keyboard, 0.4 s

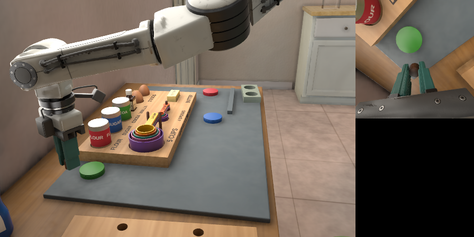R -253 364 597, -1 100 -1, 73 0 -68, 20. Base. Camera 436, -2 41 91, 100 4 0

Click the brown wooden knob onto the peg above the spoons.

> d40 r58 w68 e2 x8
